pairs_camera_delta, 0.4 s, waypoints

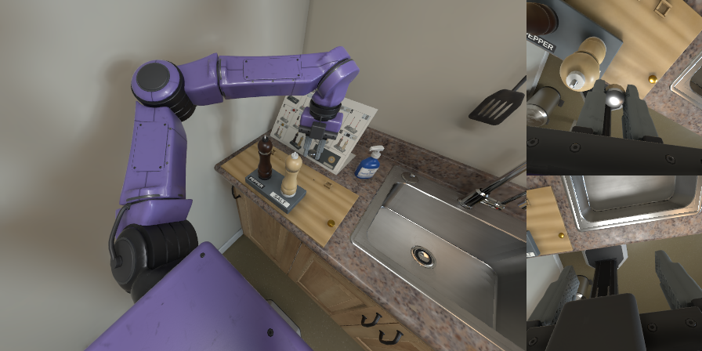R 480 -51 199, 0 66 75, 76 49 -43, 94. L 144 -68 514, 1 66 75, 93 27 -25, 24. Base. Head 41 49. Camera 602, 0 -66 -75

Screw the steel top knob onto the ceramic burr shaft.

R: position x=+0 y=+0 z=+0 | L: position x=-45 y=-17 z=+5 rotation rx=-0.2 ry=-18.8 rz=-20.6 grip=-24 | base forward=+0 left=+0 turn_left=+0.0
